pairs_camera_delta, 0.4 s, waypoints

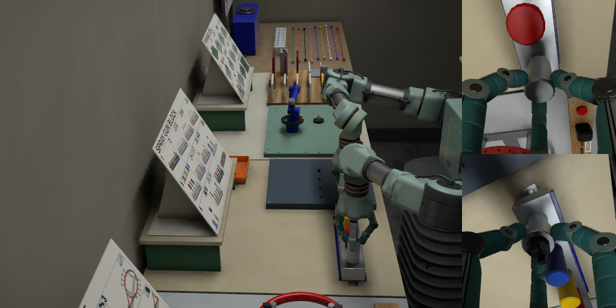R 344 112 1824, 5 89 46, 52 37 -77, 31, tips 0 -24 146, 20 11 146, -21 11 146. L 319 226 1597, 5 89 46, 97 -15 20, 29, tips 0 23 146, 19 -11 146, -19 -11 147. Base. Camera 1037, -5 -89 -46

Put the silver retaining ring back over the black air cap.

R: position x=-1 y=-3 z=-1 rotation rx=-1.9 ry=-27.7 rz=-14.4 grip=+7 thumb thumb_x=+0 thumb_y=-3 thumb_z=+0 index index_x=+4 index_y=+3 index_z=+0 middle middle_x=-2 middle_y=+1 middle_z=+0 | L: position x=+0 y=-2 z=-2 rotation rx=-1.4 ry=-27.7 rz=-13.9 grip=+7 thumb thumb_x=+0 thumb_y=+3 thumb_z=+0 index index_x=+2 index_y=-2 index_z=+0 middle middle_x=-3 middle_y=-2 middle_z=+0 | base forward=+0 left=+0 turn_left=+0.0
